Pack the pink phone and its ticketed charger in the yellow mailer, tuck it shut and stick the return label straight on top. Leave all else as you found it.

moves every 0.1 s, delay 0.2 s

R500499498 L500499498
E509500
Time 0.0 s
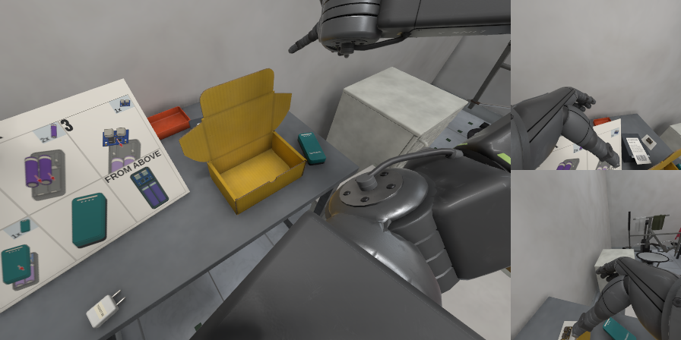C552 R526544365458565564584500555081t513490603i518589604m503590605r489590602l476588586e593512294 L407528315567558547556502417080t513510603i518411604m503411605r489410602l476412586e383546213 E454551

E533499
E566499
E601498
E626498
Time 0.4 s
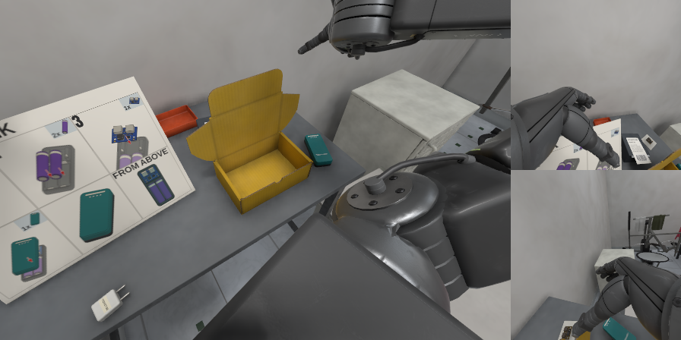C552 R540544361465565568589500546081t513490603i518589604m503590605r489590602l476588586e599512283 L417528324571558540548502412080t513510603i518411604m503411605r489410602l476412586e382546225 E460551

E638497
E634497
R500499499 E615498
E582498
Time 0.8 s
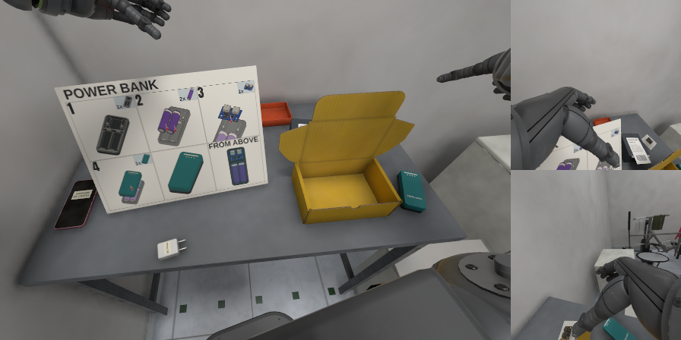C551 R602545320505565576600500494081t513490603i518589604m503590605r489590602l476588586e613512223 L477528351581558498496502400080t513510603i518411604m503411605r489410602l476412586e397546284 E490551

hold
hold
hold
hold
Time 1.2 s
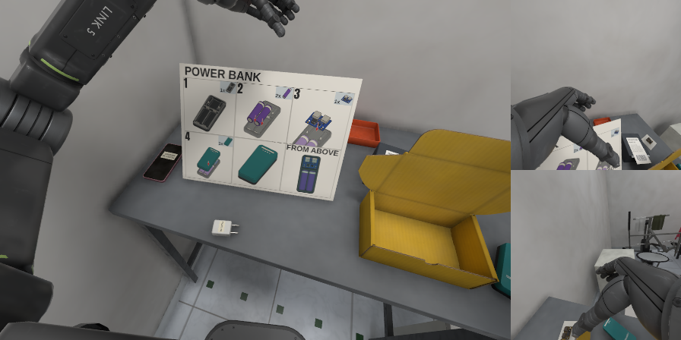C551 R623545288526565572594500466081t513490603i518589604m503590605r489590602l476588586e607512191 L512528352578558475468502405080t513510603i518411604m503411605r489410602l476412586e416547309 E506550

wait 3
R499498499 L499498499
R499494499e501494501 L499494499e501495500
R499487499e501487501 L499487499e501488500
R499478498e500479501 L499479499e500479500
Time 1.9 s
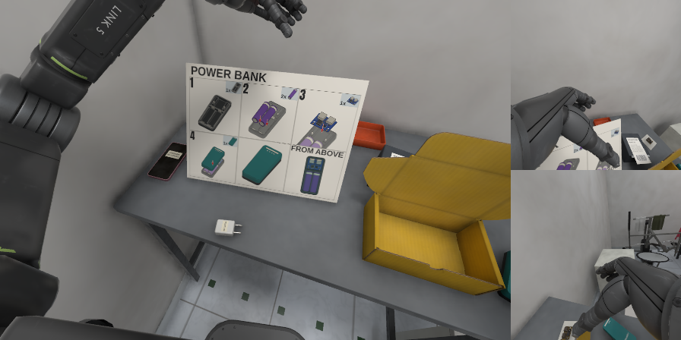C551 R624545287526565572594500466081t513490603i518589604m503590605r489590602l476588586e607512191 L513528352577558475468502405080t513510603i518411604m503411605r489410602l476412586e417547310 E507550

R499471498e500474500 L499471498e501473500
R499466498e499471500 L499466498e502469501
R499467499e500471501 L499467498e502470501
R499470499e500472501 L499470499e501471500
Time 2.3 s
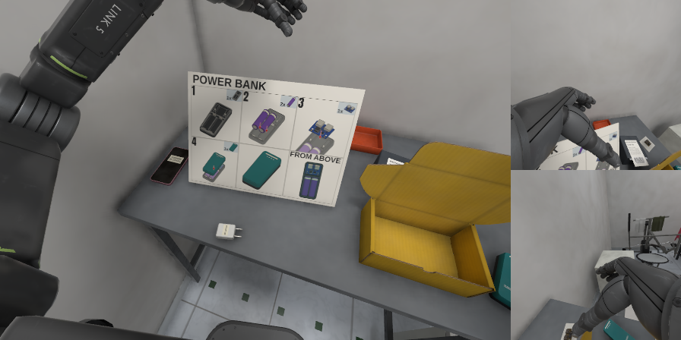C551 R624544287526565572594500466081t513490603i518589604m503590605r489590602l476588586e607512190 L513527352577558475468502405080t513510603i518411604m503411605r489410602l476412586e417546310 E507550

R499472499e501473501 L499472499e501473500
R499472499e501473501 L499472499e501473500
R499472499e501473501 L499472499e501473500
R499472499e501473501 L499472498e501473500
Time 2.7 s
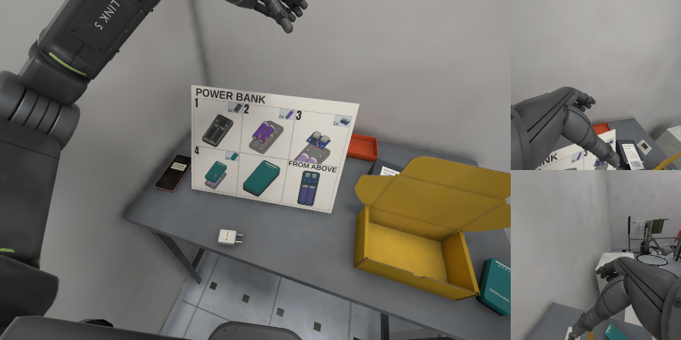C551 R624543287526565572594500466081t513490603i518589604m503590605r489590602l476588586e607512190 L513527352577558475468502405080t513510603i518411604m503411605r489410602l476412586e417546310 E507550

R499473499e501473501 L499473499e500474500
R499472499e501473501 L499472499e501473500
R499473499e501473501 L499473499e500474500
R499473499e501473501 L499473498e500473500
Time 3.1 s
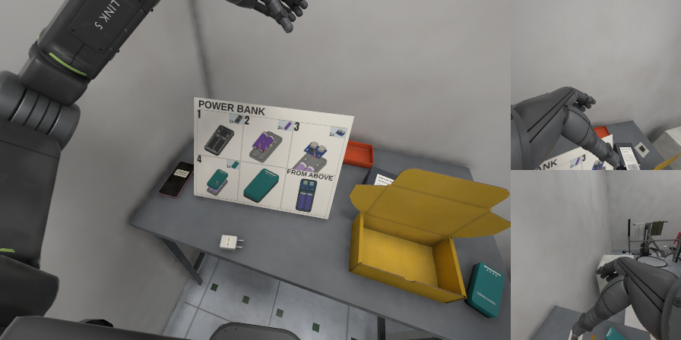C551 R624543287526565572594500466081t513490603i518589604m503590605r489590602l476588586e607512190 L513527352577558475468502405080t513510603i518411604m503411605r489410602l476412586e417546310 E507550

R499475498e501473501 L499475498e499475500
R499480498e502475502 L499480499e498479500
L499488499
hold
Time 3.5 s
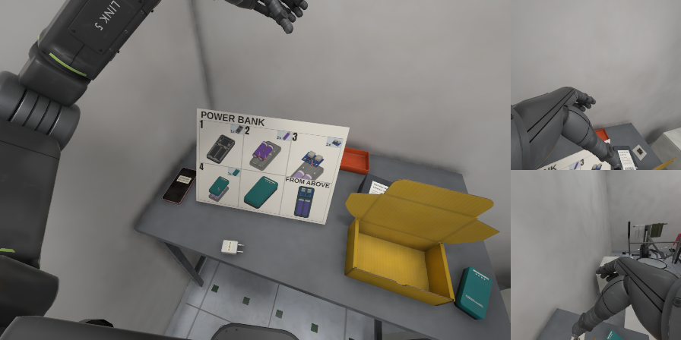C551 R624544287526565572594500466081t513490603i518589604m503590605r489590602l476588586e607512190 L513528352577558475468502405080t513510603i518411604m503411605r489410602l476412586e417546310 E507550

hold
hold
hold
hold
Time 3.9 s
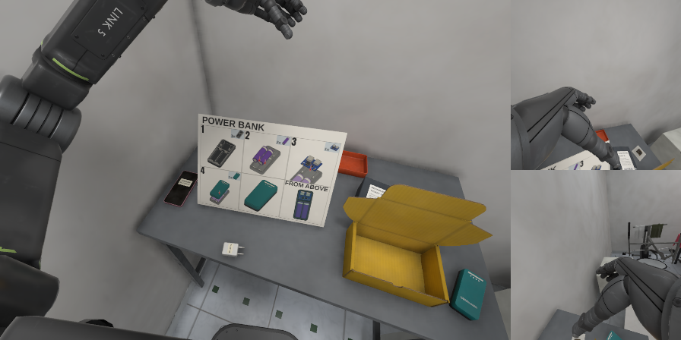C551 R624545287526565572594500466081t513490603i518589604m503590605r489590602l476588586e607512190 L513529352577558475468502405080t513510603i518411604m503411605r489410602l476412586e417547310 E507550

hold
R497501500501500502500
R493506503502498506500
R487514509504497514500e507507504
R478523515506495524500e510511506
R466529521509493535500e513515508
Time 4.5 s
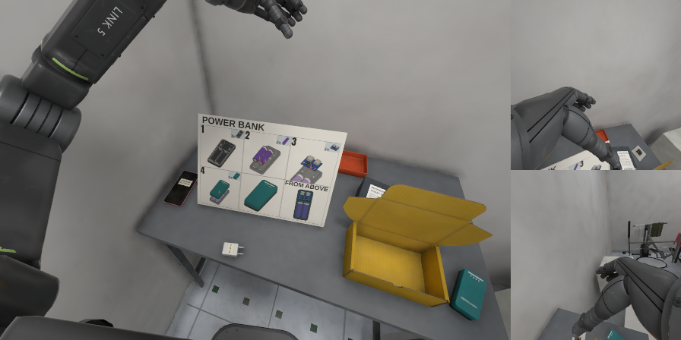C551 R623546287523565573594504467081t513490603i518589604m503590605r489590602l476588586e608514191 L513529352577558475468502405080t513510603i518411604m503411605r489410602l476412586e417547310 E507550

R453532527512492546500e518522509
R439529531515492556500e520527513
R427520535517493566500e522531518
R417505537517495575500e523535522
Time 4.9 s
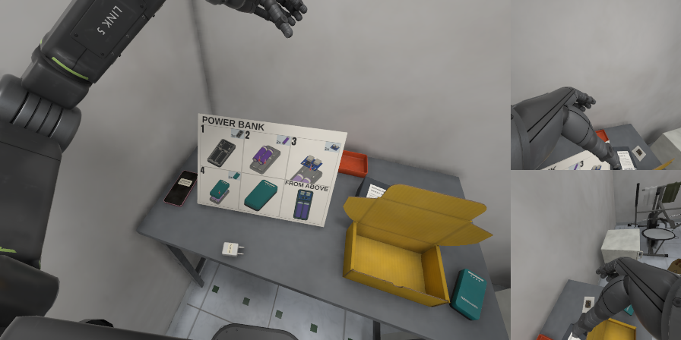C551 R611556295492560580587543476081t513490603i518589604m503590605r489590602l476588586e613519194 L513528352577558475468502405080t513510603i518411604m503411605r489410602l476412586e417547310 E507550

R413486538516498584500e523537528
R417466538513502591500e523541532
R428449539508506597500e521541539
R445438540502509601500
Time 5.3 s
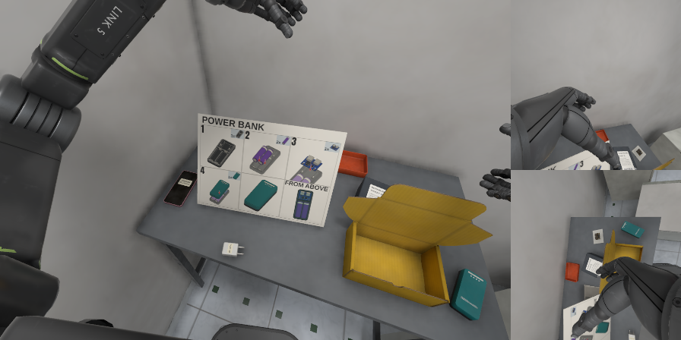C551 R583556308454519587524597492081t513490603i518589604m503590605r490590602l476588586e620531202 L513528352577558475468502405080t513510603i518411604m503411605r489410602l476412586e417547310 E507550

R466436543494512603500
R486443547486515602500
R501459552477516599500
R507480556468516594500
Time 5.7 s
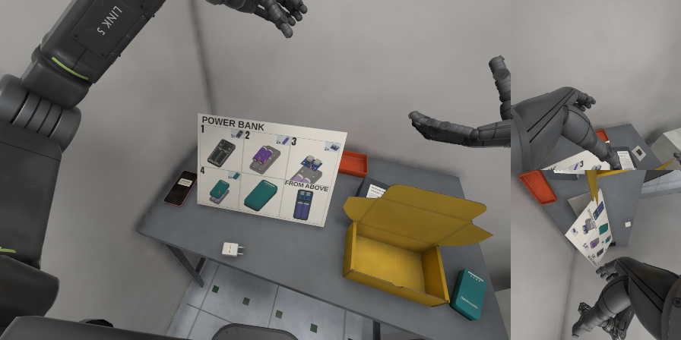C551 R566536321473471592422563497081t513490603i518589604m503590605r490590602l476588586e626543216 L513528352577558475468502405080t513510603i518411604m503411605r489410602l476412586e417547310 E507550

R506504557460516588500
R499526554454515579500
R488545546449514570500
R477558535447512559500
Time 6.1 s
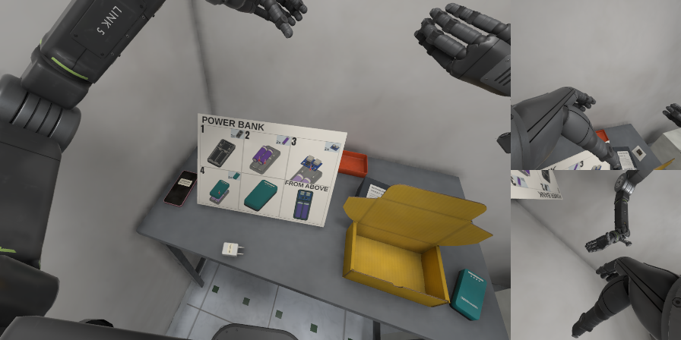C551 R570531340511501599407464511081t513490603i518589604m503590605r490590602l476588586e626552234 L513528352577558475468502405080t513510603i518411604m503411605r489410602l476412586e417547309 E507550

R467563521447510549500
R461562509448508539500
R458557498452506530500
R460548490457504523500
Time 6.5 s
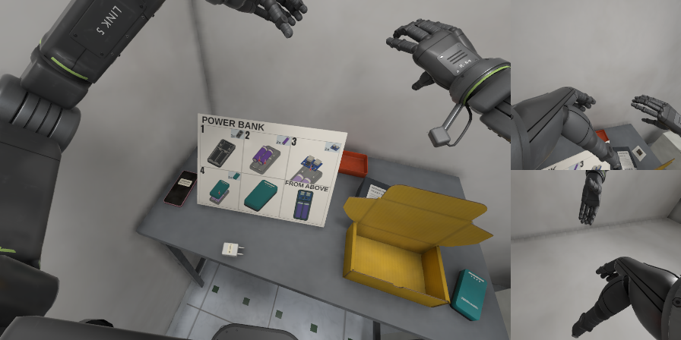C551 R563551351502562579450433554081t513490603i518589604m503590605r490590602l476588586e622556250 L513528352577558475468502405080t513510603i518411604m503411605r489410602l476412586e417547309 E507550

R465539486464503516500
R472529485472502511500
R480518488481501506500
R488510492489500503500e495496510
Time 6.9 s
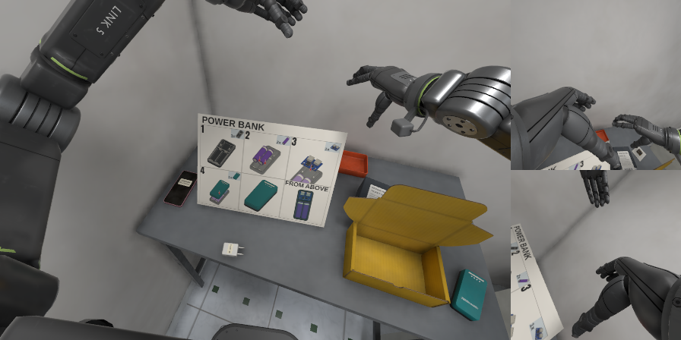C551 R551568347485589542469455584081t513490603i518589604m503590605r490590602l476588586e618557260 L513528352577558475468502405080t513510603i518411604m503411605r489410602l476412586e417547309 E507550

Re498496505
hold
hold
hold
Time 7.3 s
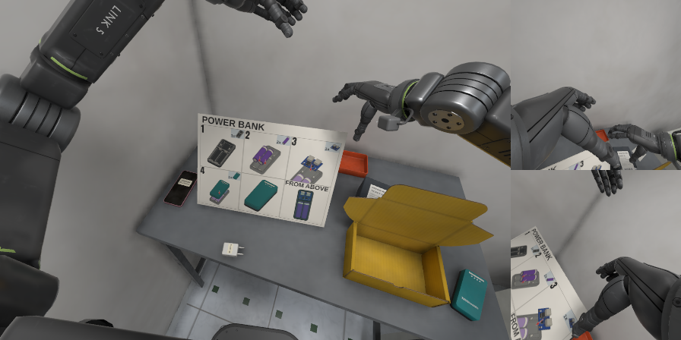C551 R547572345481594530470466589081t513490603i518589604m503590605r490590602l476588586e617556262 L513528352577558475468502405080t513510603i518411604m503411605r489410602l476412586e417547309 E507550

hold
hold
R499499498
R499498497
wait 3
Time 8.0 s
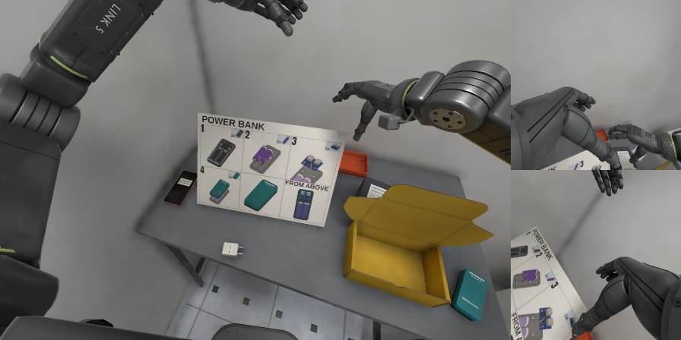C551 R547571344481594530470466589081t513490603i518589604m503590605r490590602l476588586e617556262 L513528352577558475468502405080t513510603i518411604m503411605r489410602l476412586e417546309 E507550

hold
B500496504
B499485516
B497470532
B496458546
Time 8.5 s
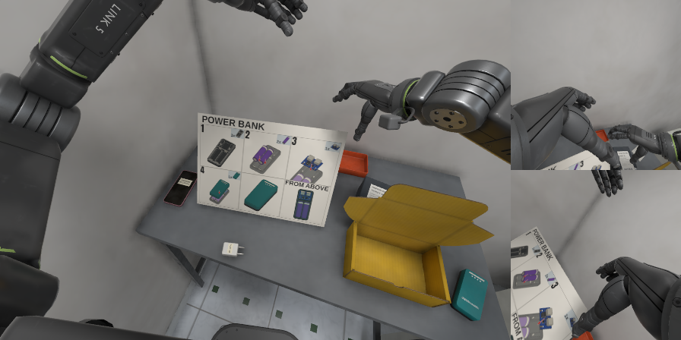C551 R547571344481594530470466589081t513490603i518589604m503590605r490590602l476588586e619556263 L513528352577558475468502405080t513510603i518411604m503411605r489410602l476412586e418546308 E507550

B497451552
B497451552
B497458545
B498471532
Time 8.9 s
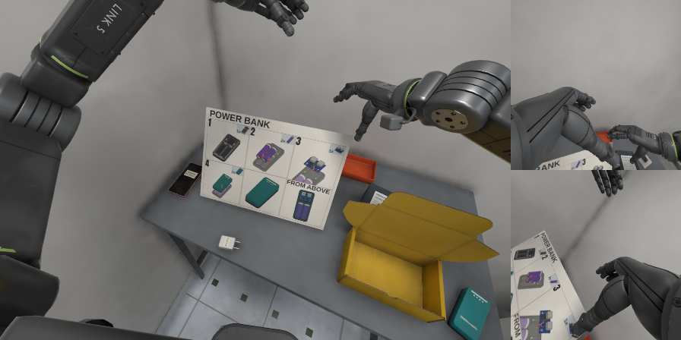C551 R547571344481594530470466589081t513490603i518589604m503590605r490590602l476588586e619556264 L513528351577558475468502405080t513510603i518411604m503411605r489410602l476412586e418546308 E507550

B499487515
B500497510
B501499517
B501497532
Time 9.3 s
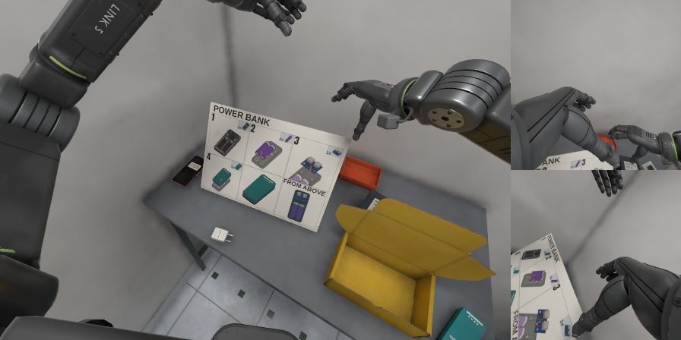C551 R545571345481594530470466589081t513490603i518589604m503590605r490590602l476588586e614556263 L512528352577558475468502405080t513510603i518411604m503411605r489410602l476412586e414547309 E507550

B501495545
B502493556
B502492565
B502492573
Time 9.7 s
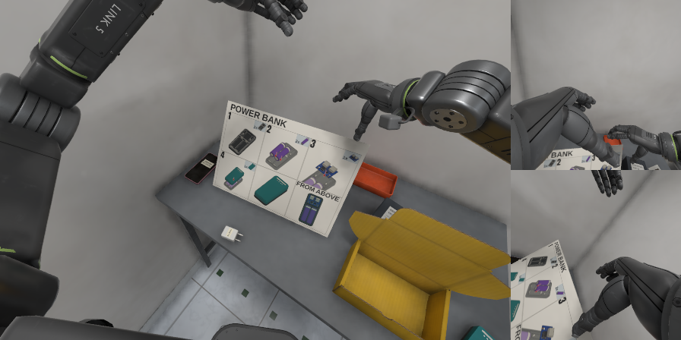C551 R547571344481594530470466589081t513490603i518589604m503590605r490590602l476588586e617556265 L513528352577558475468502405080t513510603i518411604m503411605r489410602l476412586e415546308 E507550

B503491578
B503491580
B503491579
B503491576
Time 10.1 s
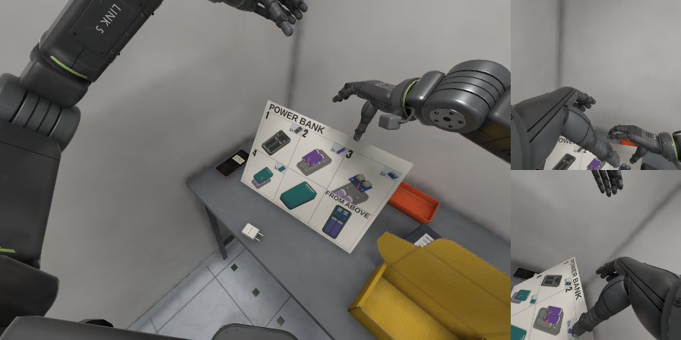C551 R547571344481594530470466589081t513490603i518589604m503590605r490590602l476588586e616556266 L513528352577558475468502405080t513510603i518411604m503411605r489410602l476412586e415546307 E507550

B503492571
B502493563
B501494552
B501495541
